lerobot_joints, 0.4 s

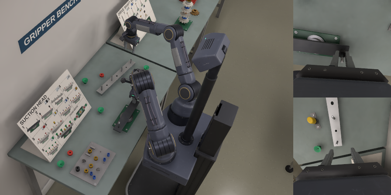R joints 17 40 -2 63 -19 72 -95, 558 -422 131, 0 -1 -100, 99 -15 0, 56. L joints -45 49 3 99 -22 48 68, 349 -102 68, 0 0 -100, 7 -100 0, 20. Torso joints 540. Base. Camera -67 1016 1571, 19 -60 -77, -90 -43 12
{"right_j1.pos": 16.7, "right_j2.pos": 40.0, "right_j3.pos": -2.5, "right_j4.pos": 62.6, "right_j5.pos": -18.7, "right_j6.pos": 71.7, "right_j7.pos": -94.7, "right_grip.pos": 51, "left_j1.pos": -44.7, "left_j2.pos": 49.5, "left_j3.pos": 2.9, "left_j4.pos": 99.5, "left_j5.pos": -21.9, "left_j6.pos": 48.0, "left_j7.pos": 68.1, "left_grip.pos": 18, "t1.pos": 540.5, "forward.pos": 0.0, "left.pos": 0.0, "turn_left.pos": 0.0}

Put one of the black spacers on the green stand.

{"right_j1.pos": 16.7, "right_j2.pos": 39.9, "right_j3.pos": -2.5, "right_j4.pos": 62.6, "right_j5.pos": -18.7, "right_j6.pos": 71.7, "right_j7.pos": -94.6, "right_grip.pos": 51, "left_j1.pos": -44.7, "left_j2.pos": 49.6, "left_j3.pos": 2.8, "left_j4.pos": 99.6, "left_j5.pos": -21.9, "left_j6.pos": 47.9, "left_j7.pos": 68.2, "left_grip.pos": 31, "t1.pos": 540.4, "forward.pos": 0.1, "left.pos": 0.0, "turn_left.pos": 0.0}
